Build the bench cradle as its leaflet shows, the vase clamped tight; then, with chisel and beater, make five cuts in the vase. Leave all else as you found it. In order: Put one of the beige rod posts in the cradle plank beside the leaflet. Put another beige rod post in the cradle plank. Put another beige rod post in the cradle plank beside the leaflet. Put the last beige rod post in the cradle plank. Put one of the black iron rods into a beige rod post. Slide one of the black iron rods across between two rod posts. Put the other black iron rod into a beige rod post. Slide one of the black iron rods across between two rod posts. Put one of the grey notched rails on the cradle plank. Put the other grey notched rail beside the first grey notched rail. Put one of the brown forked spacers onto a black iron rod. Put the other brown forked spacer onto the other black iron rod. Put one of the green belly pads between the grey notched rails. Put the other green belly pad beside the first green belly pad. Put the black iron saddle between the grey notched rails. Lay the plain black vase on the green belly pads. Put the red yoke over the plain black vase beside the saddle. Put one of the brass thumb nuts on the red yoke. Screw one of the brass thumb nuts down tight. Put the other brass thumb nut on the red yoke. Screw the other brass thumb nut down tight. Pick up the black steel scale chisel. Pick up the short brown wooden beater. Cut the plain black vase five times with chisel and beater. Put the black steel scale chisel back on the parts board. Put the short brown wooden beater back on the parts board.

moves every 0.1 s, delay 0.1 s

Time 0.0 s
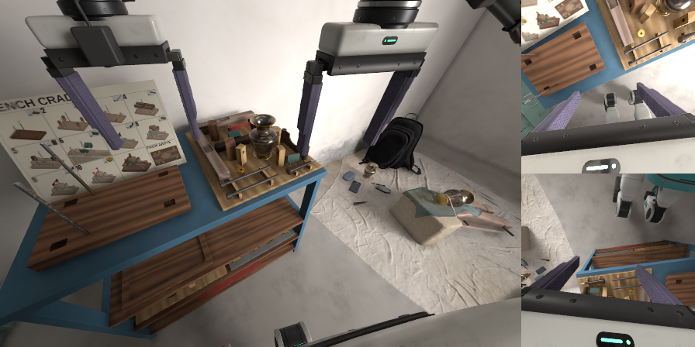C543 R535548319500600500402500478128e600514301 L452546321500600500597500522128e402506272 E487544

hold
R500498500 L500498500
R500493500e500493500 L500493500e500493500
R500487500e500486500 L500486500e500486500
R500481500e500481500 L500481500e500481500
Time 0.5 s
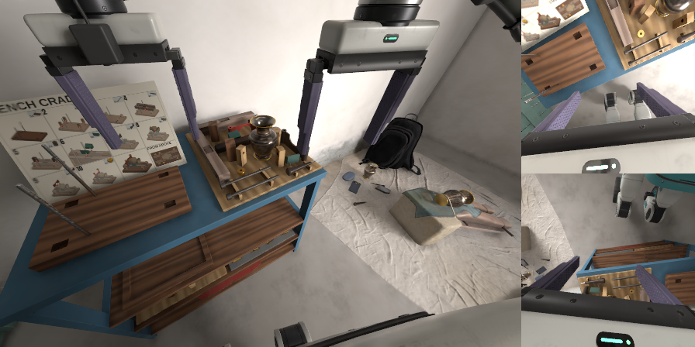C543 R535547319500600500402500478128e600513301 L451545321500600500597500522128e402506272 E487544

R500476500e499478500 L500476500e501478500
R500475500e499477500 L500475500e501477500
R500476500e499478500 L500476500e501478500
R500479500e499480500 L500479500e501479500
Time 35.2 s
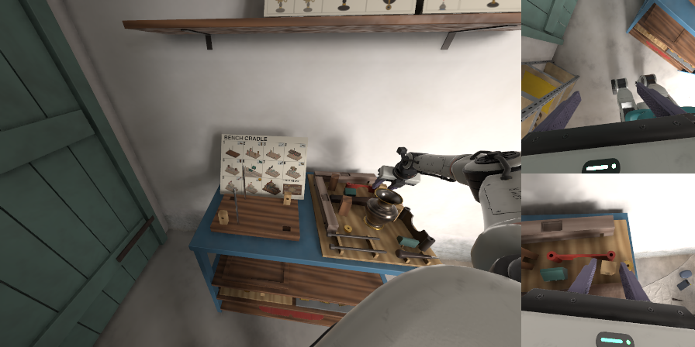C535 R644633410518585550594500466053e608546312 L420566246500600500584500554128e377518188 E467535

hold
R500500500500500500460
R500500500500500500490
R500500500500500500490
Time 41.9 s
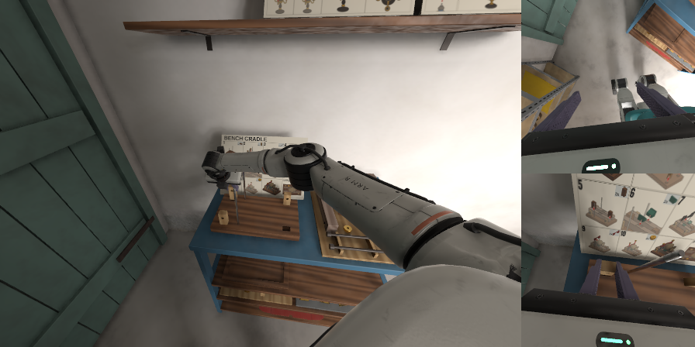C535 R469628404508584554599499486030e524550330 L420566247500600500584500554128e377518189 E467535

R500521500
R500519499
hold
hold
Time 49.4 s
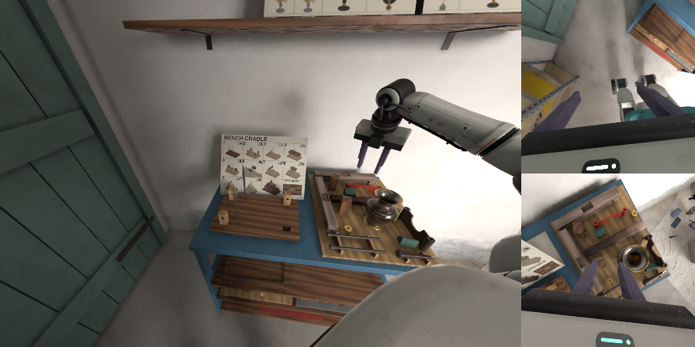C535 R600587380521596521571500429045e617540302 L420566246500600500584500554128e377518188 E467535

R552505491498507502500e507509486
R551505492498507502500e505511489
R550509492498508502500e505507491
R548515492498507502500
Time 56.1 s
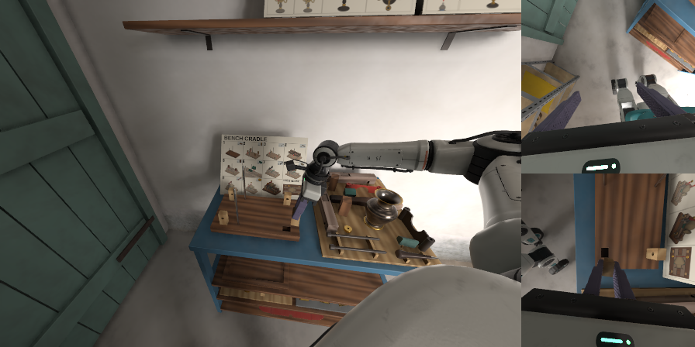C535 R530624359480598504522500598022e605539315 L420566246500600500584500554128e377518188 E467535

R488505497500493501500
hold
R500500500
hold
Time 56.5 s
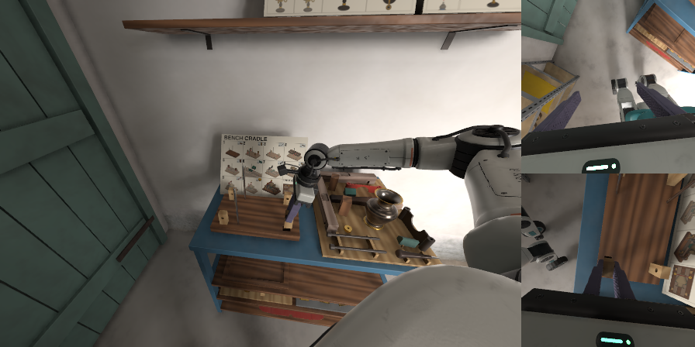C535 R526626359479598503513500599022e601537319 L420566246500600500584500554128e377518188 E467535

hold
R499505501
R497511501500500499500
R498512501
R500510500
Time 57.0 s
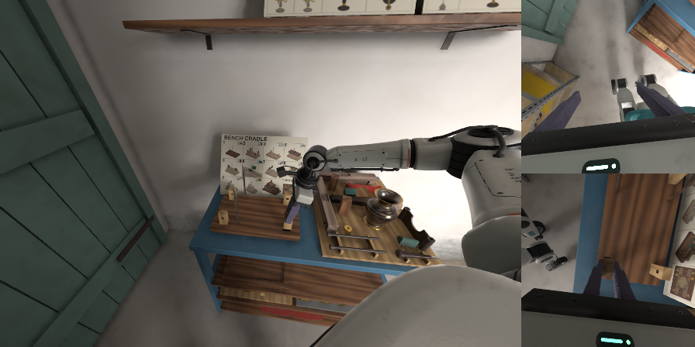C535 R525628359480598502513500599022e599538320 L420566246500600500584500554128e377518188 E467535

R500510500
R500511501
R500511501
R500510501
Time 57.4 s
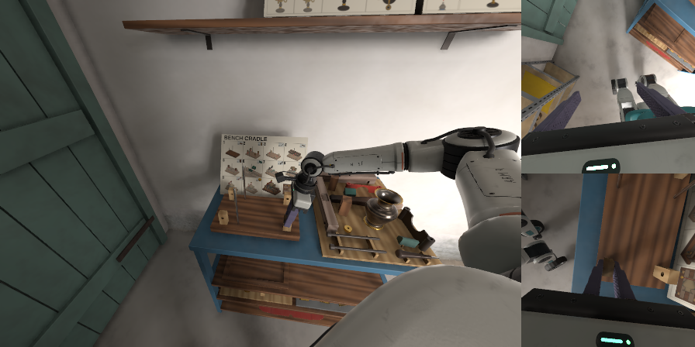C535 R525633359480598502513500599022e598539321 L420566246500600500584500554128e377518188 E467535

R501506501
hold
hold
hold
R501499501
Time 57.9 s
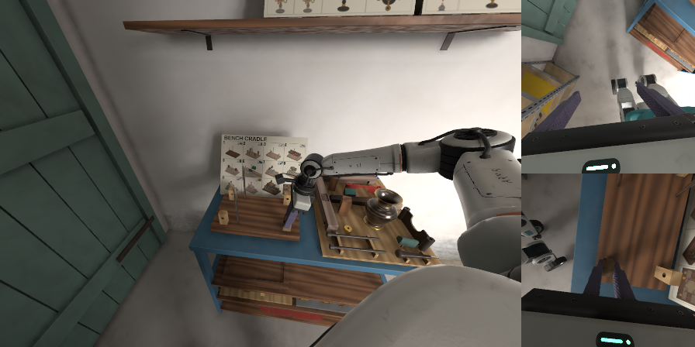C535 R525634359480598502513500599022e597539322 L420566247500600500584500554128e377518188 E467535

R501492501
R500484501
R500480501
R500481501
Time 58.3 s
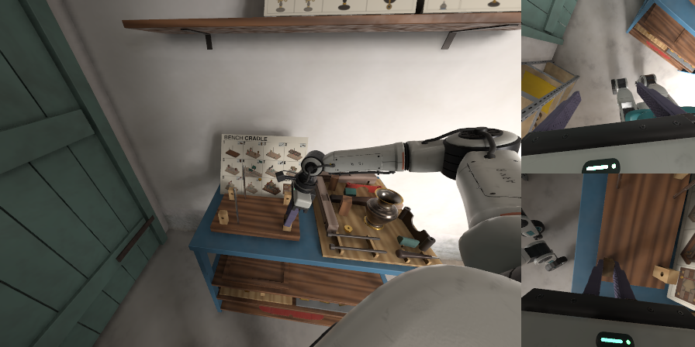C535 R525631359480598502513501599022e598539320 L420566246500600500584500554128e377518188 E467535

R500485500
R500492499
hold
hold
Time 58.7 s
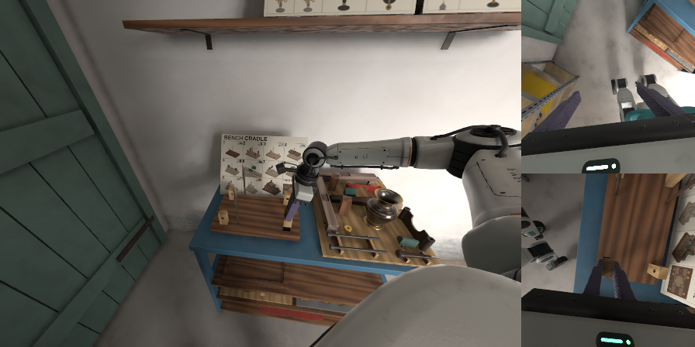C535 R525625359480598503513500599022e600538319 L420566246500600500584500554128e377518188 E467535

hold
R500505500499500498500
R500511500499500496500
R500512500500500496500
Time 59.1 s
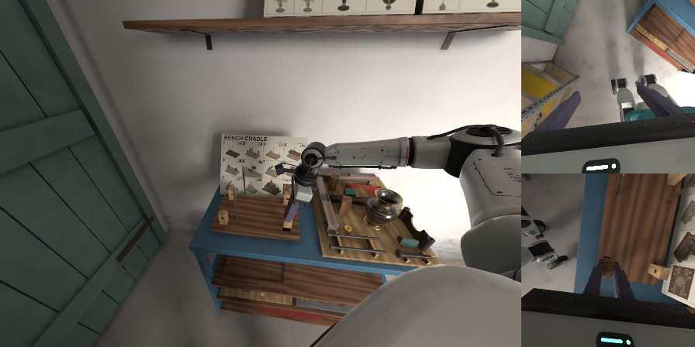C535 R525626359482598502513501599022e599538320 L420566246500600500584500554128e377518188 E467535

R500511500500500498500
R501509500
R501509500
R501513500
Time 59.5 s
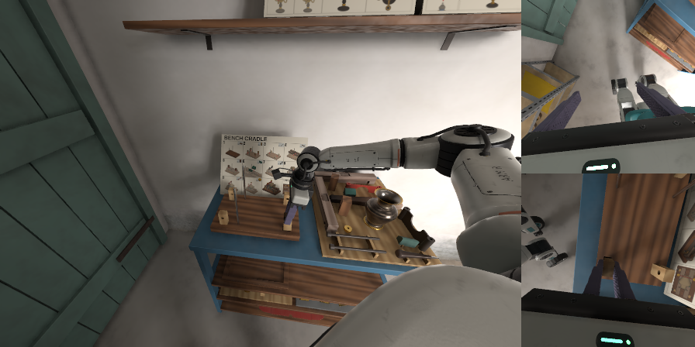C535 R525629359485599502513500599022e596538323 L420566247500600500584500554128e377518188 E467535

R501517500e496501502
R502521500
R505520500
R507518500
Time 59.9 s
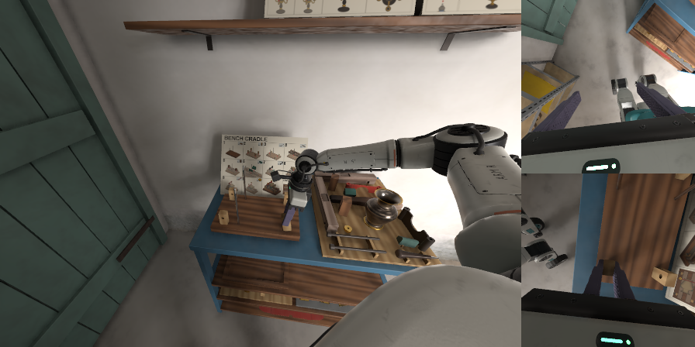C535 R524631360484599501513501599021e595538324 L420566247500600500584500554128e377518189 E467535

hold
hold
R508508500
R508500499
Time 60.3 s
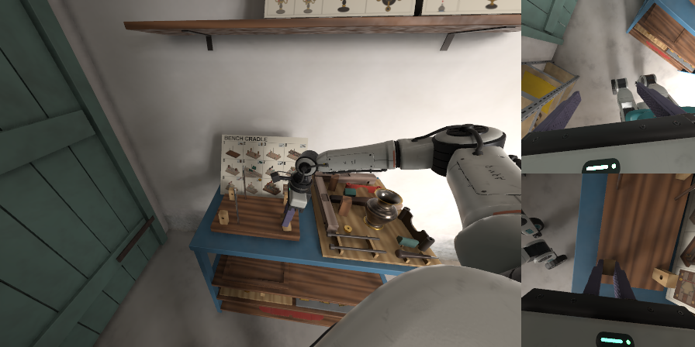C535 R523632360483599502513500599022e595538324 L420566247500600500584500554128e377518189 E467535

R508492499
R503484500
R500481501
R500485500
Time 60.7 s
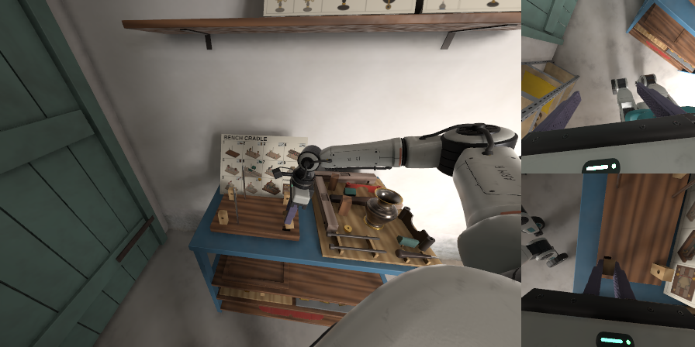C535 R525627359485599502513500599022e597538322 L420566246500600500584500554128e377518188 E467535

R500492500
hold
hold
hold
R499505499501500506500
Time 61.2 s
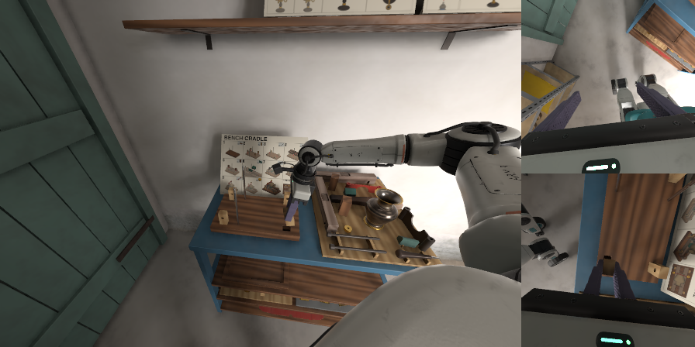C535 R525624359485599501513500599022e597537321 L420566246500600500584500554128e377518188 E467535

R499508499501500512500
R500508499501500514500
R500507500502499513500
hold
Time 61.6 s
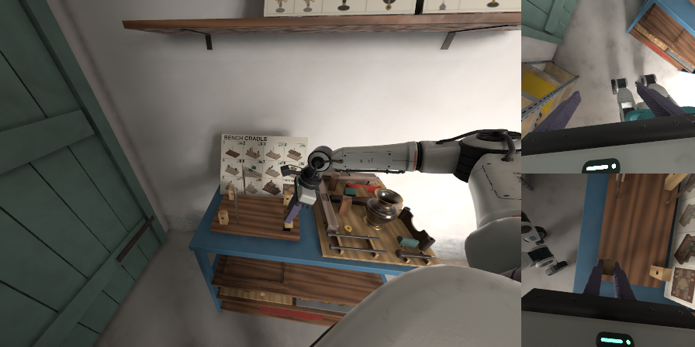C535 R525627359471596503513501599022e603539317 L420566246500600500584500554128e377518188 E467535

R500501500500500502500
hold
hold
R500505500
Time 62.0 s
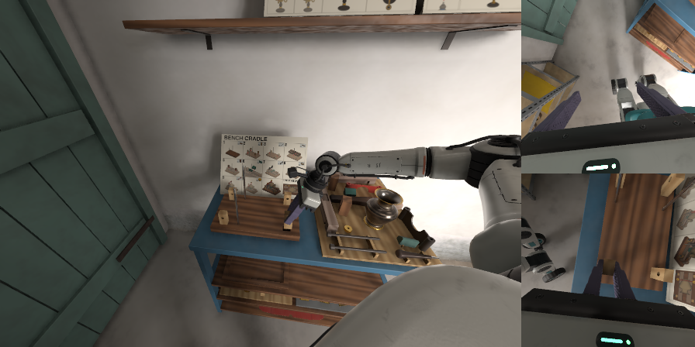C535 R525628359465594504512501599022e606540315 L420566246500600500584500554128e377518188 E467535

R500510501501500501500
R501511501
R501509500
R501511500
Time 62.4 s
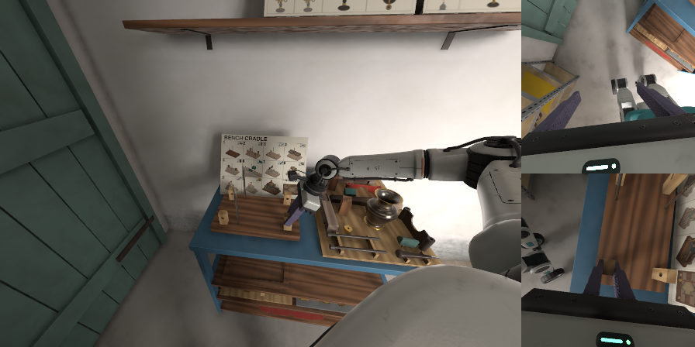C535 R525631359464593504512500599022e605541315 L420566246500600500584500554128e377518188 E467535

R501516500
R502520500
R503521500
R504519500
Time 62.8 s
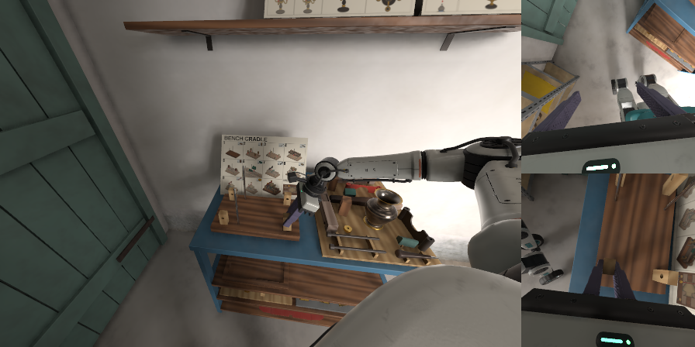C535 R524632360463593505512500599022e605541316 L420566247500600500584500554128e377518189 E467535

hold
hold
hold
R505506500
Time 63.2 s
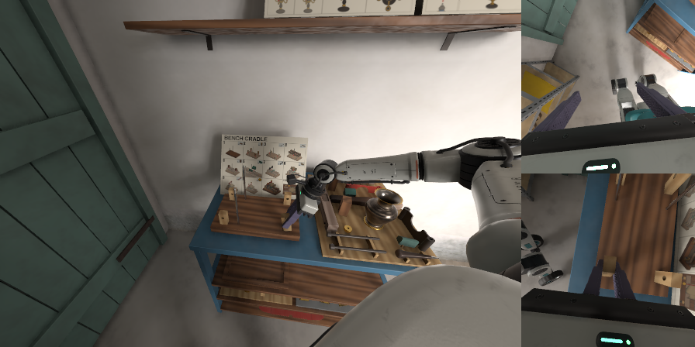C535 R523634360462593505512500599022e604542317 L420566247500600500584500554128e377518189 E467535

R504500500500500500500
R502495500500500503500
R500491500501500505500
R499491500502500509500
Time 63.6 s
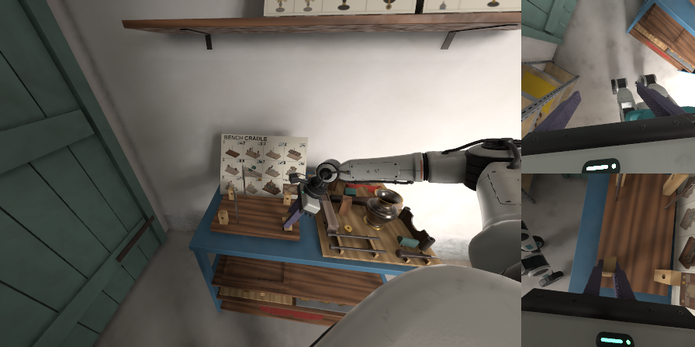C535 R524633359460591505512500599022e605542315 L420566246500600500584500554128e377518188 E467535

R500493500501500512500
R501494500501500511500
R501495500501500509500
R501498500501500506500
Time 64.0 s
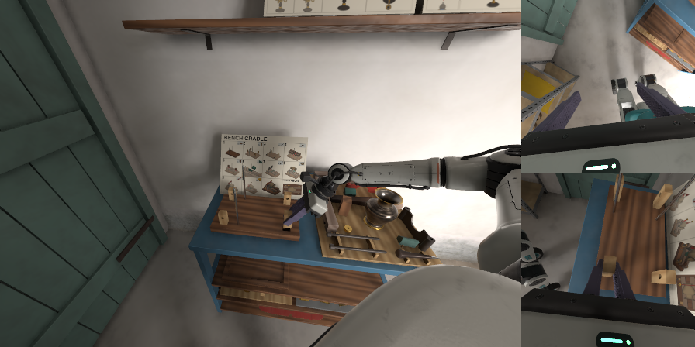C535 R524630359446584507512500599022e611542309 L420566246500600500584500554128e377518188 E467535

R501499501500500502500
R500500500
hold
hold
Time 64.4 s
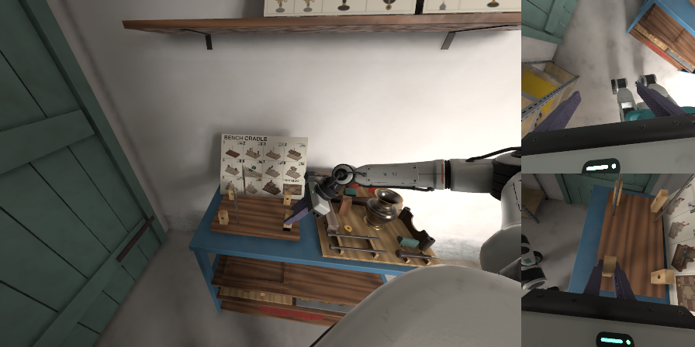C535 R524629359443582507512500599022e612542308 L420566246500600500584500554128e377518188 E467535

hold
R500505499
R499509499500501500500
R499509499
R500507500
